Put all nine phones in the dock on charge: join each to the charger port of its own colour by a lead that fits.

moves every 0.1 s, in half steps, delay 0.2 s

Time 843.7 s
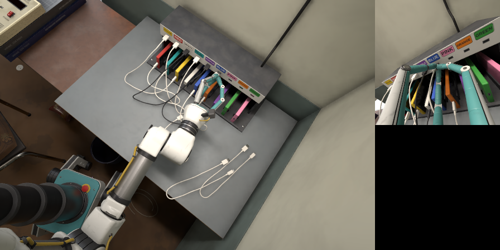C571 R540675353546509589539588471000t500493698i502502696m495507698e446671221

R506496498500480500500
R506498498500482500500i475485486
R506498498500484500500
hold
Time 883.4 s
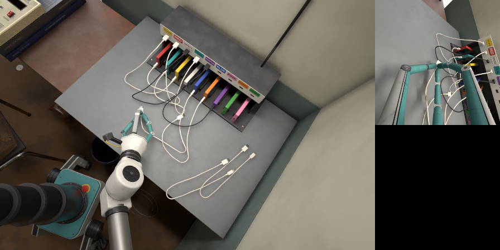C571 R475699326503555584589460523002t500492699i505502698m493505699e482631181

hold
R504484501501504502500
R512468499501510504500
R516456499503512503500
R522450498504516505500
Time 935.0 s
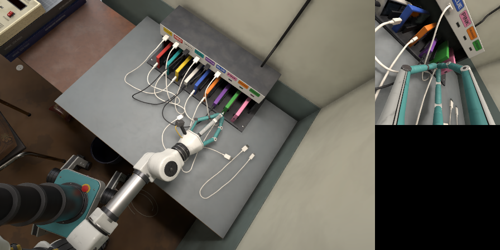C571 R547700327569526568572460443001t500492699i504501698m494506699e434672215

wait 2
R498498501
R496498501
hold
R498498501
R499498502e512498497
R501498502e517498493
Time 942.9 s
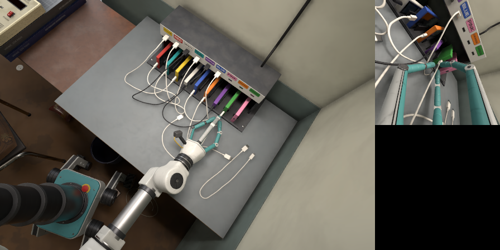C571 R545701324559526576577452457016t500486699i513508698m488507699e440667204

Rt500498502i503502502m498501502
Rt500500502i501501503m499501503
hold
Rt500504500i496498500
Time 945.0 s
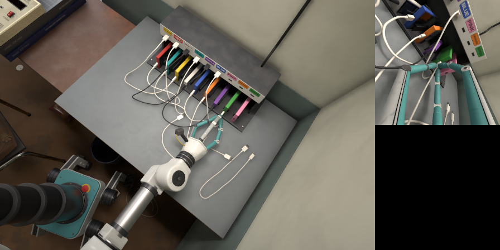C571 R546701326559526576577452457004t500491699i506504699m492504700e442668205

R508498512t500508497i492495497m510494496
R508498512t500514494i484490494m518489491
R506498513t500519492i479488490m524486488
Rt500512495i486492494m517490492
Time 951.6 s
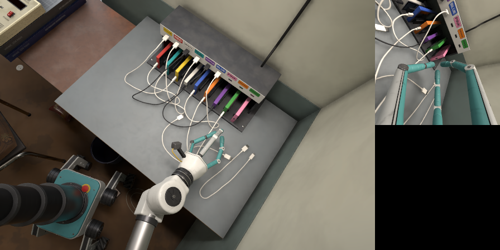C571 R542687306559540570578449464018t500485699i513508699m487508700e460643176

R560490476490514495500e497520518
R583490463485518492500e497526524
R598492450479522494500e495530533
R603500438474522497500e493536542
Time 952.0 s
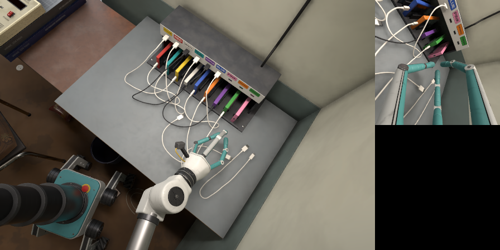C571 R547687304562541567576446463018t500485699i513508699m487508700e459644177

R597510434470520503500e493540548
R583524434469516507500e494542552
R562532440469508513500e495542554
R540536453472500517500e495540554
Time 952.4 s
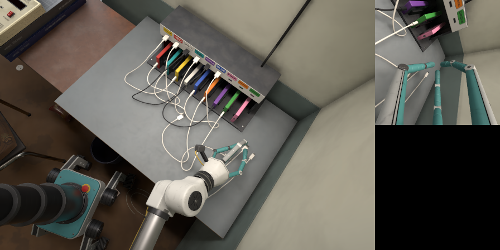C571 R566687293570548552570440462018t500485699i514508699m487508700e458651184

R520536467475492520500e497536553
R505534482481486520500e498530549
R495528491486484517500e500524542
R491520498491486513500e501516533
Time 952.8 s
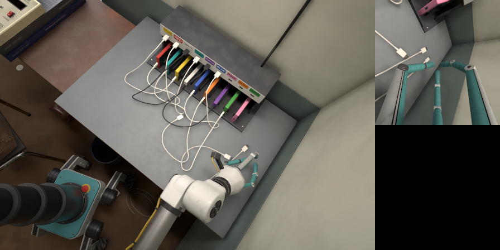C571 R572694284565562544575441471018t500485699i514508699m487508700e457657192

R490512501494490508500e502510522
Re506504513
hold
hold
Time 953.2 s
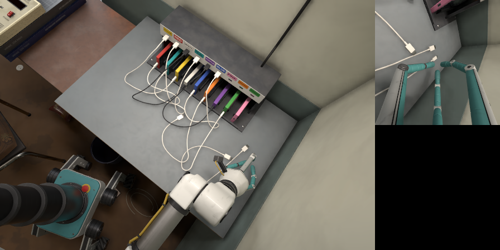C571 R571698284558568545581445479018t500485699i514508699m487508700e456659196

hold
Rm501499500
R505498509t500504500i496498500m504498500
R509502518500502500500
R517510530500504500500t500499500i501500500m501499500
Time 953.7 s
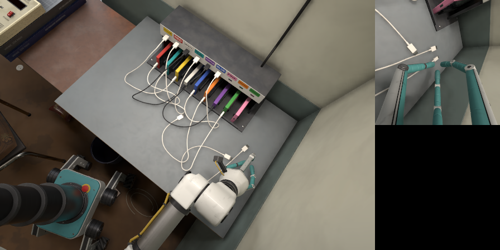C571 R571699284557569545582446480017t500485699i513508699m487507700e456660197

R521516537500506500500t500504499i495497499m507496498
R521526537500506500500t500501500i499499500m501500500
R518532532500506500500t500503499i496498499m504498498
R511534522t500499501i501500501m497501501
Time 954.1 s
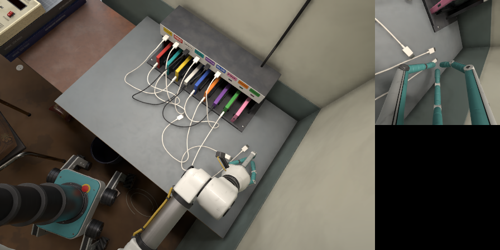C571 R574701288558569544581446478007t500489699i509505699m493504699e459662203

R505530511500504500500m498501501
R501524504
R499516502
R498510501
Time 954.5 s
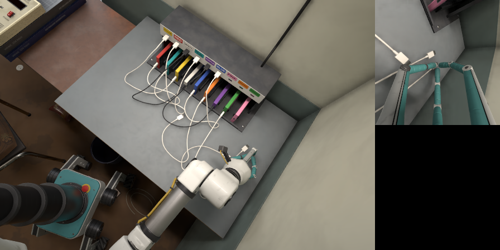C571 R576706292558569543581446476008t500489700i509505699m492505699e459663207

hold
Rm498499500
hold
hold
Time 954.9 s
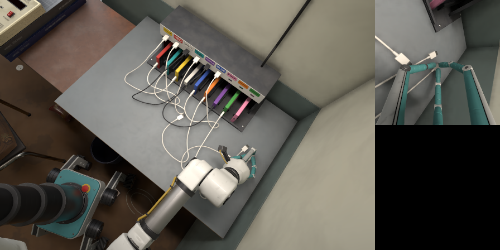C571 R576708292559569543581446476008t500489700i509505700m493507699e459664208

Rm496498501
hold
Rm495497501
Rt500498500i502502500m493498501
R499500498501500504500m492498501
R501500498504500507500m491499501
R503500495507500508500t500499500i501500500
R504502493507500508500m491498502
R506502492512500511500
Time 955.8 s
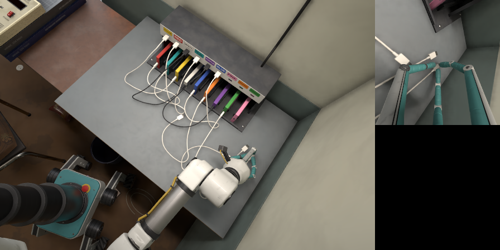C571 R576708292558569543581447475012t500487700i511507700m491507699e459664208

R506502492518500511500
R505502490522500512500m501500500
R503502491526500509500t500499500
R502506491526498505500m501501501
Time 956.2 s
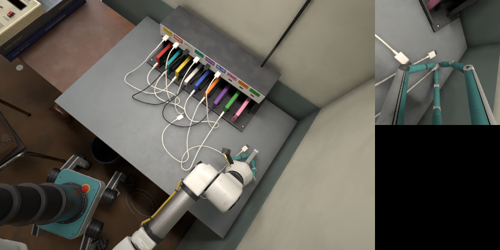C571 R577708291554569549584454472015t500487699i512507700m485505700e461662206

R499506490525500499500t500499500
R498506492518500497500m500501501
R498504494
Rm499500500
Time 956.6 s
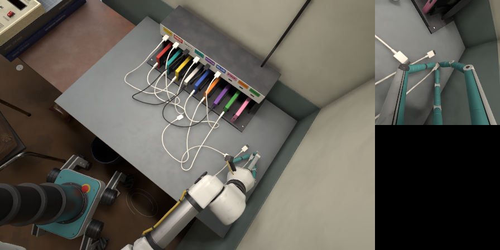C571 R577708291552563558585460466014t500487699i512507700m488507700e459661202

Ri497498500m500499500
Ri495497500m501499500
hold
Ri495497500
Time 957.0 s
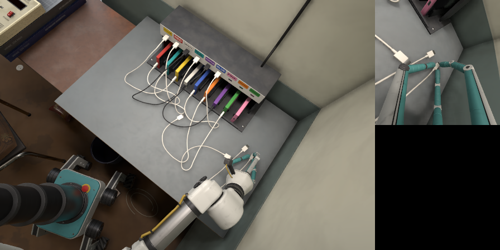C571 R577708290553560560585461465013t500487699i511506700m488507700e459661202

Ri495497500
Rt500502499i497499498m504497498
Rt500506498i494497496m509494496
Rt500508498i492496496m512493496
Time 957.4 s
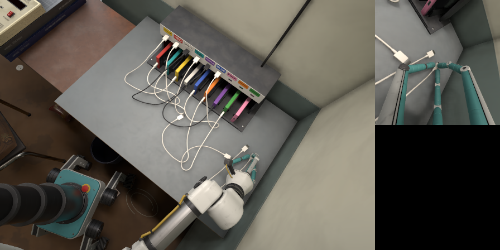C571 R577708290553560560585461465007t500487699i504502700m489507700e459661202

Rt500507498m510493496
Ri496498498m508492496
Rm508491496
hold
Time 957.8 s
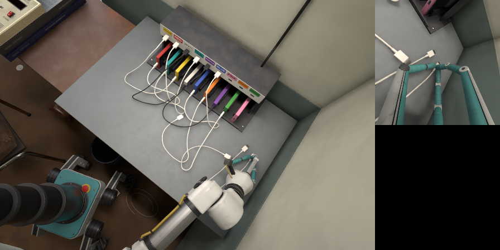C571 R577709290553561560585461465002t500489699i500500697m492507699e459661202

hold
Rm507490496
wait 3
R499496498
R498492499m507489496
R498484499
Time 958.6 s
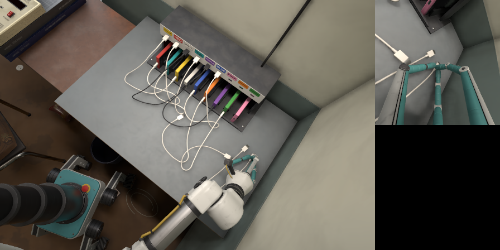C571 R577709290553561560585461465002t500489698i499500696m491507699e459661202

R498476501t500505498i498499499m505491497
R498472501t500505499i500500501m504493498
R499472502t500503499m505498498
R498476501t500502500i502501501m503499499
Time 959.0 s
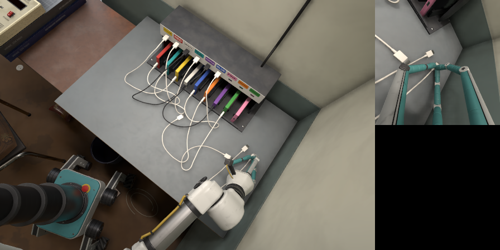C571 R577706290553561560585461465001t500489698i499500696m492503698e459661201

R498480501
Rt500501500
Rt500502499i499500500m503498499
hold
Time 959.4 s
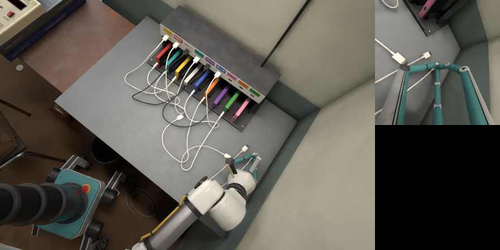C571 R578703290553561560585461465000t500489699i501500697m494504698e459661201

Rt500500501i502502502m499500501
Rt500500501i501501501m500499500
Rt500505498i495498498m507495497
Rt500504500i499500501m503498500
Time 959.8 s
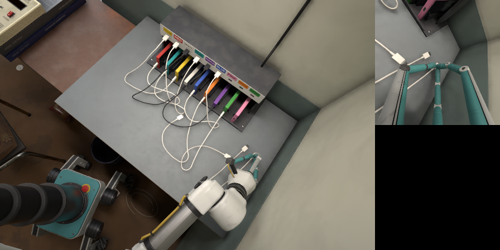C571 R578703290553561560585461465003t500489699i503501699m492505699e459661201

hold
Rt500503501m503499501
Rt500505500m505498500
Rt500502499i498499499m502499499
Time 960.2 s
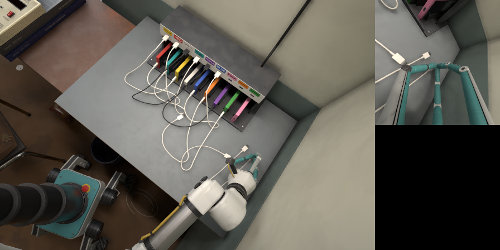C571 R578703290553561560585461465000t500493700i504502700m494504701e459661201

Rt500506498i493496497m507496497
hold
R498498499t500506498
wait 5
R498496499
hold
R498496499501500498500t500504498i494497497
hold
hold
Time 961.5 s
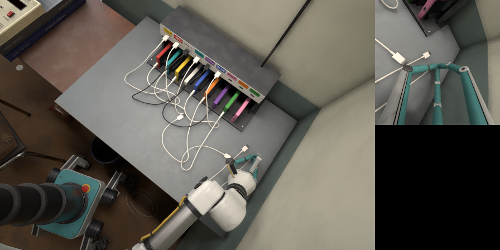C571 R577703290553561560585461465000t500494700i503502700m494503700e459661201

R498496501500500500500
hold
R495494497501502504500t500502499i496498498m504497498
R490492495502502508500t500498500i502501499m499500499
R483486486502506514500t500494500i507504500m495502500
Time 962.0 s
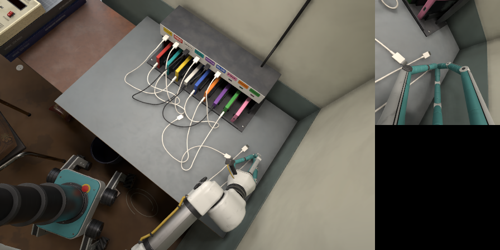C571 R578703290553560560585460465000t500494699i503502700m494503700e459661201

R478482481504508522500t500494500i507505500m494503500
R474478476505508526500m496503500
R474476474506508527500i502501500
R476478476505508526500
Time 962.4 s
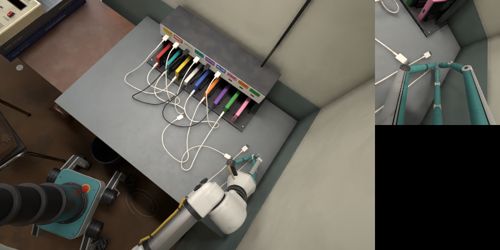C571 R575702288550563559587468461012t500487699i510507699m489505700e458660199

R477480480504508522500t500501500i500499500m501500500
R483486486503506518500
R487490491501504512500
hold
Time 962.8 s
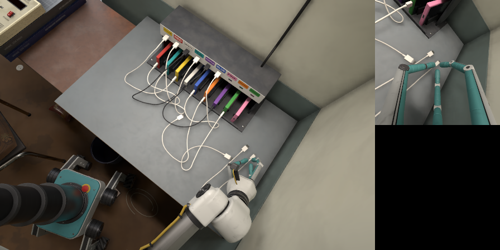C571 R572699284544567559588480457013t500487699i511507699m489506699e459659197

R495496497
hold
hold
hold
